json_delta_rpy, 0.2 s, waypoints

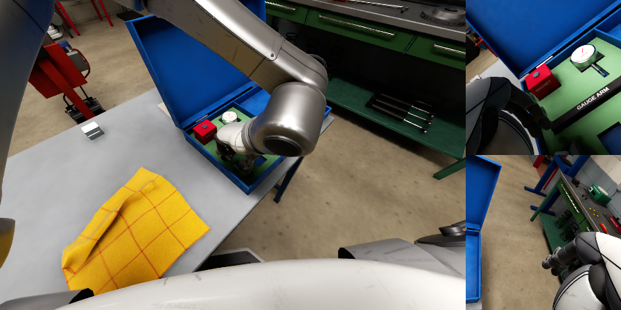R 467 -488 1218, 0 0 -100, 100 0 0, 104, tips 9 -10 133, 25 112 135, 7 113 135, -11 113 131. L 382 -59 899, 0 0 -100, -79 -61 0, 46, tips 13 -19 134, 26 -82 135, 6 -82 135, -11 -44 70. Base. Head -8 54. Camera 126 -14 1270, 58 -8 -81, -14 -99 0

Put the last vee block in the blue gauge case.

{"right": {"position": {"x": 0.4, "y": 0.7, "z": 0.1}, "rotation": {"roll": -0.1, "pitch": 0.0, "yaw": 0.0}, "thumb": {"thumb_x": 0.0, "thumb_y": 0.1, "thumb_z": 0.0}, "index": {"index_x": 0.0, "index_y": -0.1, "index_z": 0.0}}, "left": {"position": {"x": 6.1, "y": 14.0, "z": 4.3}, "rotation": {"roll": 0.1, "pitch": 0.0, "yaw": 0.1}, "grip": 0.46, "thumb": {"thumb_x": -0.6, "thumb_y": 0.4, "thumb_z": 0.0}, "index": {"index_x": -0.7, "index_y": -1.2, "index_z": 0.0}, "middle": {"middle_x": 0.0, "middle_y": -0.9, "middle_z": -0.7}, "ring": {"ring_x": 0.0, "ring_y": -0.1, "ring_z": 0.8}}, "base": {"forward": 0.1, "left": 0.2, "turn_left": 0.0}, "head": {"pan": -0.1, "tilt": -0.1}}
